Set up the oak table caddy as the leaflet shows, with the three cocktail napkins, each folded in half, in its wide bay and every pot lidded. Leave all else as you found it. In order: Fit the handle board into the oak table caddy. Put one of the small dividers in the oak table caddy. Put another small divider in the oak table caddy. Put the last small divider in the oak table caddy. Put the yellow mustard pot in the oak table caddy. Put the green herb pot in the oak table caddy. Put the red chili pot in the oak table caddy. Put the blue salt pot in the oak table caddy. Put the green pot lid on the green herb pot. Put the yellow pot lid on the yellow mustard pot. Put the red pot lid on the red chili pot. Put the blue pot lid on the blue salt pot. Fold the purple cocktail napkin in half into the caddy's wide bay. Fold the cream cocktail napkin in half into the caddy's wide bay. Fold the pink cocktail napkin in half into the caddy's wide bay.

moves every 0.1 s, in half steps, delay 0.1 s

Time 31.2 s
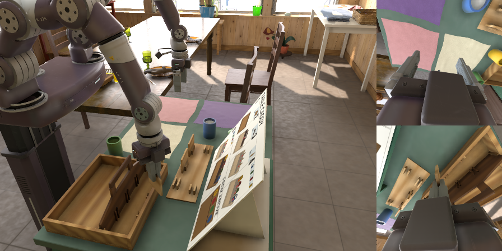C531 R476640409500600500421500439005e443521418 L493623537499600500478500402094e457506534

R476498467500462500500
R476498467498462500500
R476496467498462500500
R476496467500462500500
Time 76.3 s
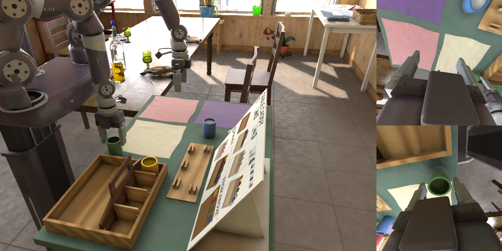C531 R429654476499600500402499522069e421527469 L493623537499600500478500402094e457506534

R496498498500500500495
R496498498
R498498498500500498495
hold
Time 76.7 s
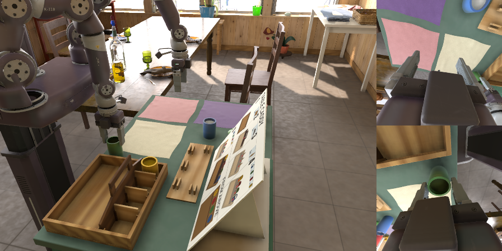C531 R429654476499600500402499522059e421527469 L493623537499600500478500402094e458506534

R498500498500500500495
hold
hold
hold
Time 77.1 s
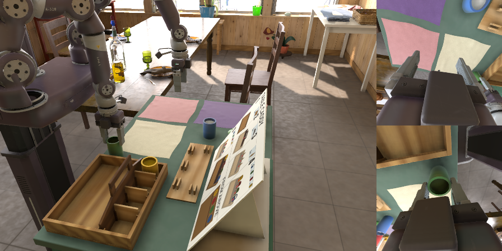C531 R429654476499600500402499522056e422527469 L493623537499600500478500402094e458506534

hold
R498496498
R498488498
R498472498
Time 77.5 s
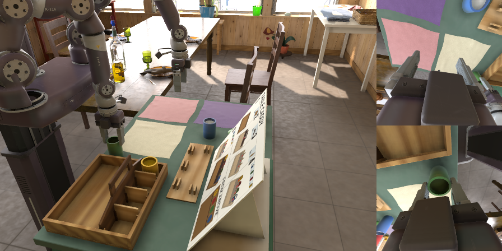C531 R429653476499600500402499522056e422526469 L493623537499600500478500402094e457506534

R500456498e502458500 Le500498500
R500440498e506442502 Le498500500
R502430498e506432500 Le496502500
R504428494500498500500
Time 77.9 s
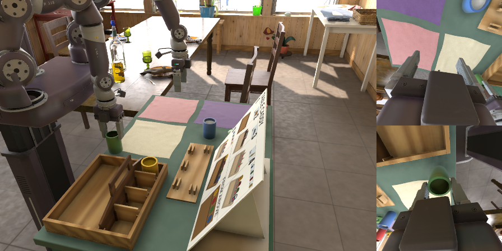C531 R430643476500600500402500522056e422515469 L493623537499600500478500402094e457506534

R505430488500494500500
R508440475500486500500
R512450463500478500500
R515458455498470500500
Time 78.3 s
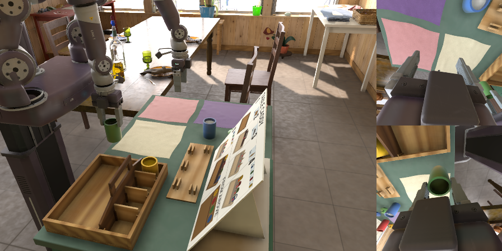C531 R431631474500600501401500517056e419505464 L493623537499600500478500402094e457506534

R517460449498466500500
R519460447500464500500
R519460447500464500500
R518462445498464498500
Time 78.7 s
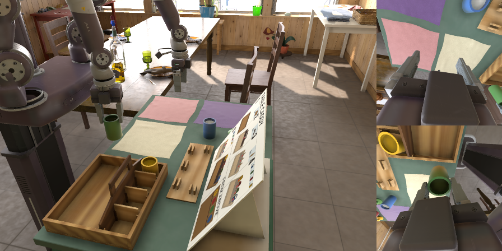C531 R435622464499600501400499494056e416498453 L493623537499600500478500402094e457506534

R520462445498464498500
R520468445498464500500
R520474445498466500500
R522482442500466500500
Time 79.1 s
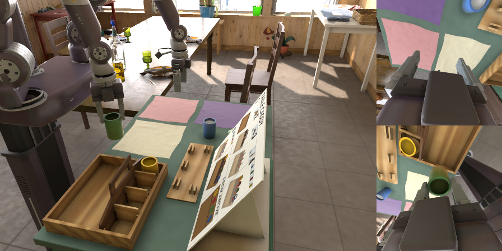C531 R440615453499600500405500468056e413493445 L493623537499600500478500402094e457506534

R524490438500464500500
R524496436498464498500
R524498436498464498500
R524498436498464500500
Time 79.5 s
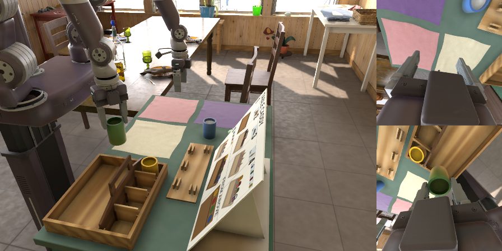C531 R445613441499600501416500446056e414493438 L493623537499600500478500402094e457506534

R524500436498464500500
R524500436498464498500
R524498436500464498500
R524498436500464500500
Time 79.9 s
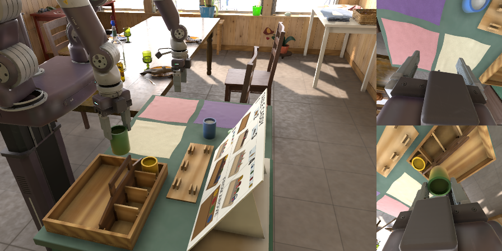C531 R450613428500600500433500426056e417494431 L493623537499600500478500402094e457506534

R524498436498464500500
R526498434498464500500
R524498436498466498500
R522504440498468498500
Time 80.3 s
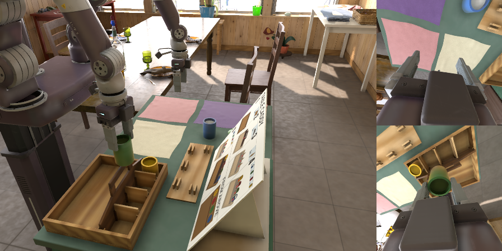C531 R455613414499600501454500411056e420496425 L493623537499600500478500402094e457506534

R519512449498470500500
R512528463500478500500
R507546478500486500500
R499562490
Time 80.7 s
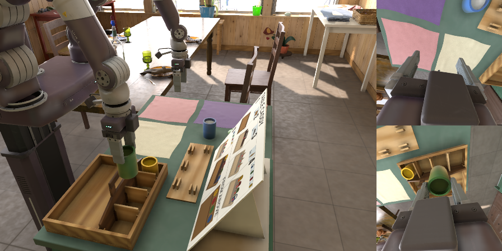C531 R460616404499600501473500404056e424500418 L493623537499600500478500402094e457506534

R496568498
R496562500
R496550500
R494532502
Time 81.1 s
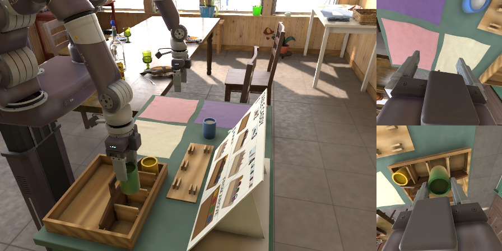C531 R460629403499600500476500403056e432509414 L493623537499600500478500402094e457506534

R496514502500500498500
R498504500
R498500500
hold
